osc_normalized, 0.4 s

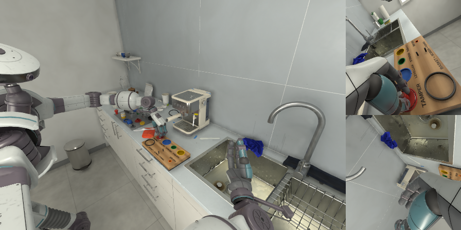R 682 -590 325, 52 48 70, 47 53 -71, 36, tips 21 30 153, 34 86 155, 9 86 155. L 723 11 59, -1 1 -100, -17 98 2, 7, tips 22 -44 153, 34 -72 154, 9 -70 154. Base. Camera 217 -811 696, 55 71 -45, 77 -63 -5

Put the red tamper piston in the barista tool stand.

[0.000, 0.000, 0.000, 0.000, 0.000, 0.000, 0.40, 0.000, 0.000, 0.000, 0.000, 0.000, 0.000, 0.000, 0.000, 0.000, 0.001, 0.000, -0.005, 0.000, 0.000, 0.000, 0.67, -0.011, 0.112, 0.018, 0.006, -0.074, 0.009, 0.002, -0.087, 0.009, 0.000, 0.000, 0.000]
